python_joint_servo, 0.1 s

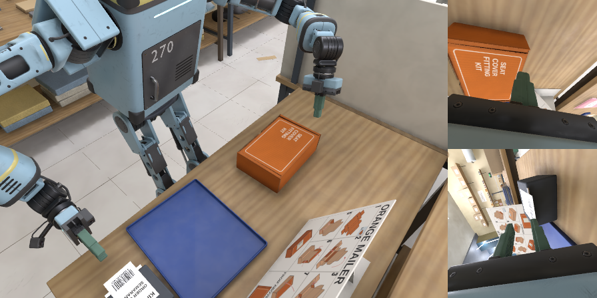R joints 55 95 -116 112 -79 -63 69, 302 -536 895, 97 -6 -22, -22 2 -98, 30. L joints 77 45 -71 95 77 -69 -50, 532 194 945, 21 -33 -92, 97 -6 24, 0. Torso joints 496. Base. Camera 720 -615 1582, -40 56 -73, 82 58 0
right.servo_j([0.962, 1.656, -2.025, 1.949, -1.377, -1.097, 1.213])
right.gripper.move(0.030)
left.servo_j([1.350, 0.785, -1.246, 1.660, 1.338, -1.207, -0.867])
left.gripper.move(0.000)
torso.move(0.496)
base.move(0.000, 0.000, 0.000)

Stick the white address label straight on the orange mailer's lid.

right.servo_j([0.955, 1.563, -2.024, 1.868, -1.330, -1.121, 1.215])
left.gripper.move(0.001)
